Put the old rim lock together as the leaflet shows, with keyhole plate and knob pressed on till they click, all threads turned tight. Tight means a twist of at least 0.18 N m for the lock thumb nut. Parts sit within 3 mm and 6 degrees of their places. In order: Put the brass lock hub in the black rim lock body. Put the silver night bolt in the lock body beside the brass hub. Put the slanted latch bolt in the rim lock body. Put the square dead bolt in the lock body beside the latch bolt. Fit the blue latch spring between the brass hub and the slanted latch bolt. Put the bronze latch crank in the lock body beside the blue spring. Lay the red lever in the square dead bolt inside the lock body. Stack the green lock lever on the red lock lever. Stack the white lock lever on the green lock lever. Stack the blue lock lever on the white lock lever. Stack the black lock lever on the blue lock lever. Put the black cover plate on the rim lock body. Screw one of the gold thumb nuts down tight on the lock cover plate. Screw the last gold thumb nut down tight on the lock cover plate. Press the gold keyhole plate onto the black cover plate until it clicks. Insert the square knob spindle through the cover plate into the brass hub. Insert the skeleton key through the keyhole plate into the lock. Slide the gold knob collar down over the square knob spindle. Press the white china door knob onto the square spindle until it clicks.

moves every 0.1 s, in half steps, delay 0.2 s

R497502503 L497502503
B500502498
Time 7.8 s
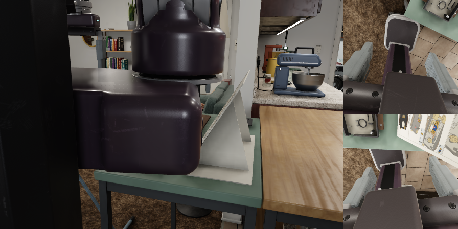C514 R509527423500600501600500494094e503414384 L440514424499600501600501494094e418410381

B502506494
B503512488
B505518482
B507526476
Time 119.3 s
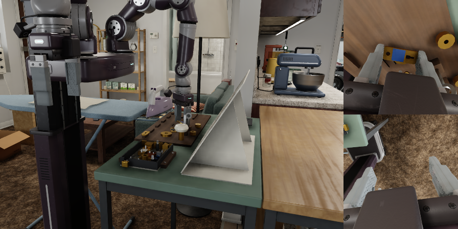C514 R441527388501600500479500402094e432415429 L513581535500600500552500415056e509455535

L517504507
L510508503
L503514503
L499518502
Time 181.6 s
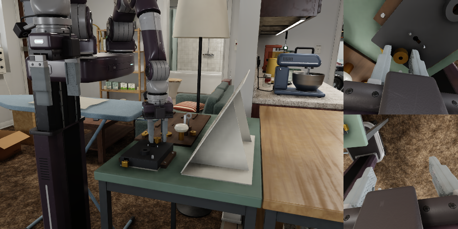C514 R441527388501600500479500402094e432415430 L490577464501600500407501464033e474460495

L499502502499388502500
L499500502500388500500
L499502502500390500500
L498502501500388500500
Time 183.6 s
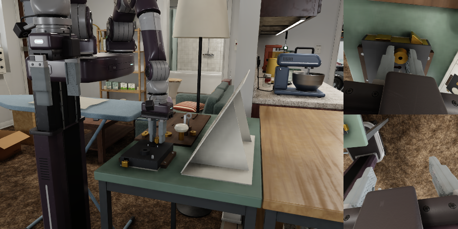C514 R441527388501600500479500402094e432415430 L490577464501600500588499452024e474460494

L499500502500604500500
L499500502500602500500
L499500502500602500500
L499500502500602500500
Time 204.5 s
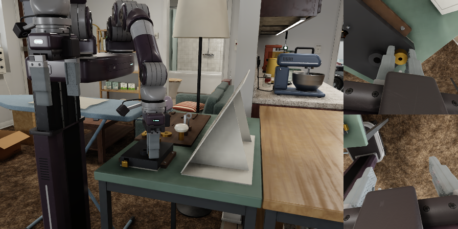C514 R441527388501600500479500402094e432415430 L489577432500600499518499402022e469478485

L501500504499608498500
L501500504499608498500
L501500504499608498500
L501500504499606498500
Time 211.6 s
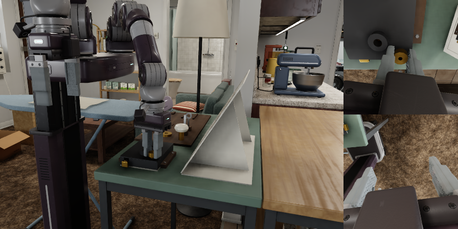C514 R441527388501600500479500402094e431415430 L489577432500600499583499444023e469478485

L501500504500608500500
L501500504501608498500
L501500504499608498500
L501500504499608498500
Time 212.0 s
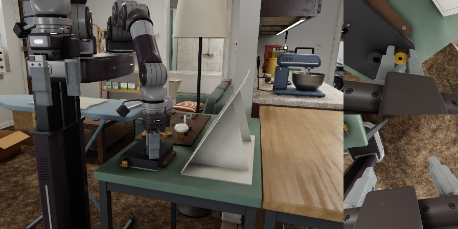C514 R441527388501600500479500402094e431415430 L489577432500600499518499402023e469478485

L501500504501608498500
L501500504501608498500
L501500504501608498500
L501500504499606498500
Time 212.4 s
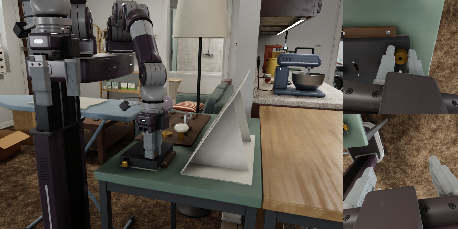C514 R441527388501600500479500402094e432415430 L489577432500600499443499418023e469478485

L501500504499606498500
L501500504501608498500
L501500504501608498500
L501500502501608498500
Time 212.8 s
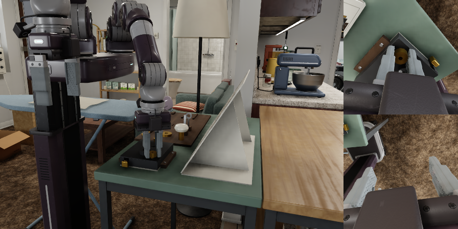C514 R441527388501600500479500402094e432415430 L489577432501600498402500482022e469478485

L501500502501608498500
L501500502499608498500
L501500502499606498500
L501500502499606498500
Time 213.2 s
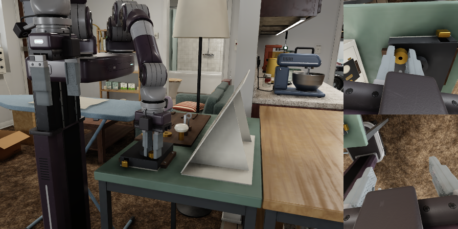C514 R441527388501600500479500402094e432415430 L489577432500600499418500558022e469479485

L501500502499608498500
L501500504499608498500
L501500504497606497500
L501500504497606497500
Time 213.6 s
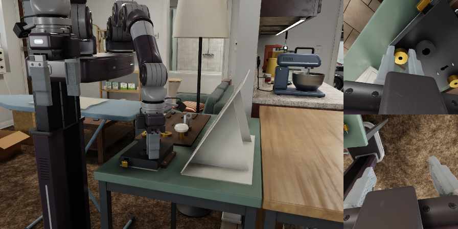C514 R441527388501600500479500402094e432415430 L489577432500600500483500599022e469479485

L501500504499608498500
L501500504499608498500
L501500504498600499500
L501500504500562500500
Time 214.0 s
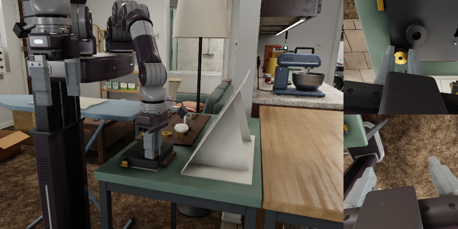C514 R441527388501600500479500402094e432415430 L489577432500600499558501581022e469479485

L501500504500524500500
hold
hold
L499500502500500500500
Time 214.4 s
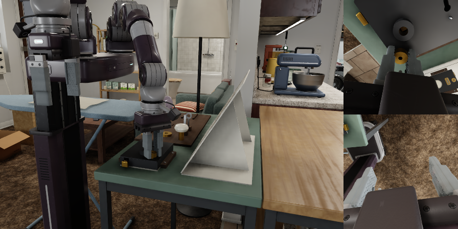C514 R441527388501600500479500402094e432415430 L489577432500600499585500553022e469479485

hold
hold
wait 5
L499502502500498500511
L501502504500484500500
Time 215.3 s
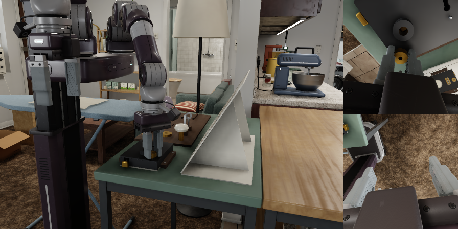C514 R441527388501600500479500402094e432415430 L489577432500600499585500553022e469479485

L501502504500464500500
L501502504500432500500
L499502504500404500500
L499500504500392500500
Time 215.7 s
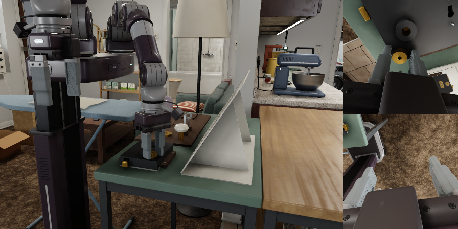C514 R441527388501600500479500402094e432415430 L489577432500600499573500568033e469479485

L498500501499388502500
L498500501499388502500
L499502502501388502500
L499502504501388502500
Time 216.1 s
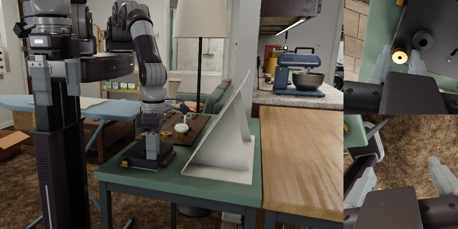C514 R441527388501600500479500402094e432415430 L489577432501600498502502600033e469478485

L495502503502388501500
L496500501500388500500
L498500501500388500500
L499500504499388502500
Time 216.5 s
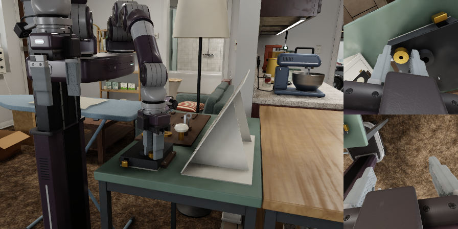C514 R441527388501600500479500402094e432415430 L489577432501600499429501570033e469479485

L497502503501388502500
L495502503501388502500
L498500501500388500500
L499500502500388500500
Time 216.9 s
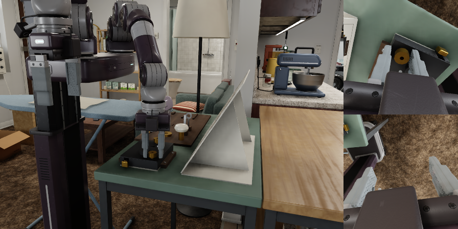C514 R441527388501600500479500402094e432415430 L489577432500600499400500495033e469479485

L499502504499388502500
L499502504499388502500
L499500502499388502500
L499500502499388502500
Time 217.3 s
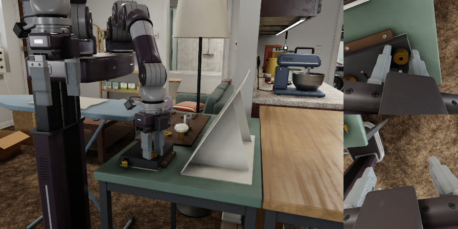C514 R441527388501600500479500402094e431415430 L489577432501600499436500423033e469479485

L499502502500388500500
L499502502500390500500
L499500502499390502500
L495500503499388502500
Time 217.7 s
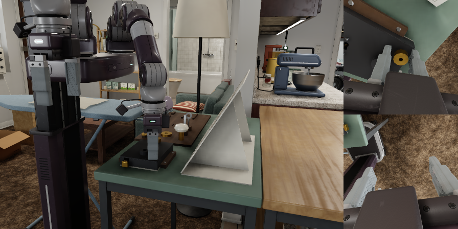C514 R441527388501600500479500402094e432415430 L489577432501600499513499401033e469479485

L495502503500388500500
L498502501500388500500
L499500502499394502500
L497500503499434502500
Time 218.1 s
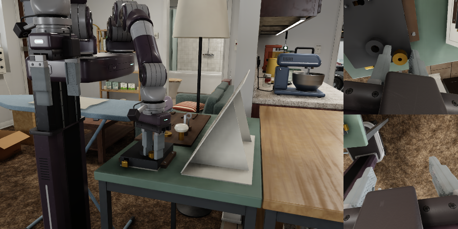C514 R441527388501600500479500402094e432415430 L489577432501600499581499442033e469478485

L495500503500476500500
hold
L498500501500500500500
L499502502
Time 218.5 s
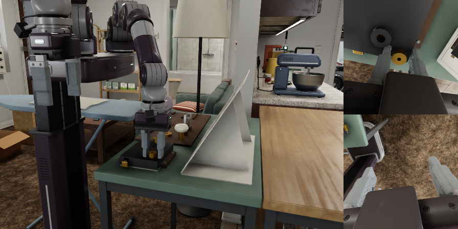C514 R441527388501600500479500402094e432415430 L489577432501600499598499478033e469478485

L501502502500508500467
L501502502500544500500
L499502502498584499500
L502500501499604498500
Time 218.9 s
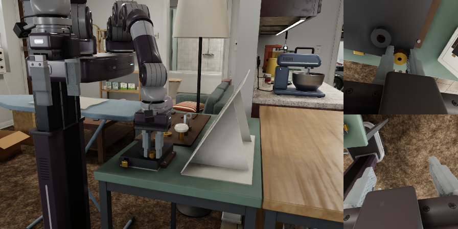C514 R441527388501600500479500402094e431415430 L489577433500600499596500473022e469479485

L499500502499608498500
L499500502499608498500
L499500502499606498500
L499500502499606498500
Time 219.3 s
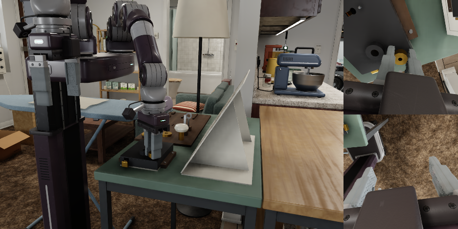C514 R441527388501600500479500402094e431415430 L489577432500600499552499415022e469479485

L499500504499608498500
L499500504498608499500
L499500504498606499500
L499500504498606499500
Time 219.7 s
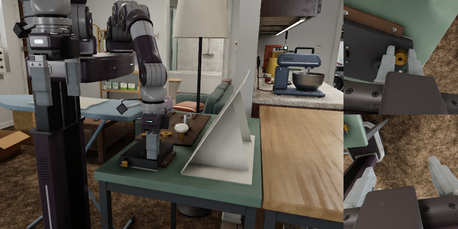C514 R441527388501600500479500402094e432415430 L489577432501600499476499403022e469479485

L498500506498608499500
L500500506499608498500
L500500506499606498500
L500500506501606498500
